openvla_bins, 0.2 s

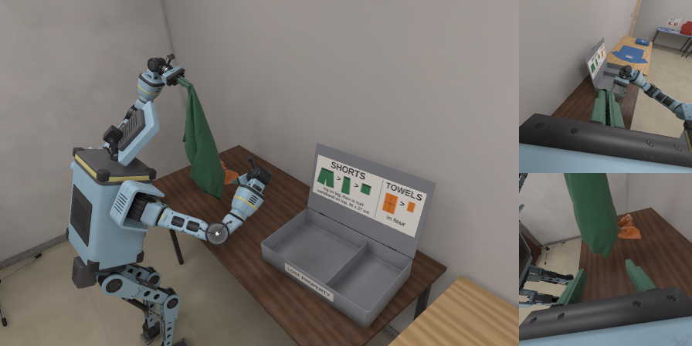R -89 26 1730, -48 7 88, 80 -39 46, 70. L -345 -427 1752, 80 55 -22, -56 58 -59, 4. Base. Camera 1267, -9 -84 -53

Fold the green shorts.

128 128 128 128 128 128 163 131 127 132 146 118 123 13 128 128 128
